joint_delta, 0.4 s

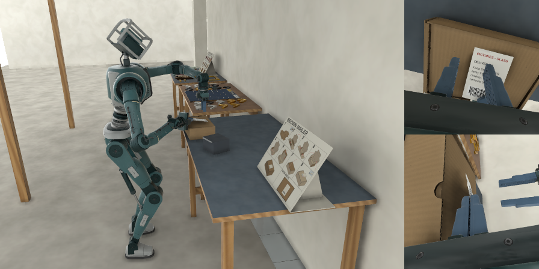R joints 6 37 -43 122 34 -17 -92, 403 -11 920, 59 79 -16, 11 12 99, 0. L joints 96 18 -99 83 -84 84 69, 496 46 970, 0 1 -100, 8 -100 -1, 36. Torso joints 409. Base. Camera 196 -2062 1567, 13 93 -34, 99 -14 -2

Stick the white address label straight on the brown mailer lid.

R500501495494500508498499 L455439481459470462524500 B500500500
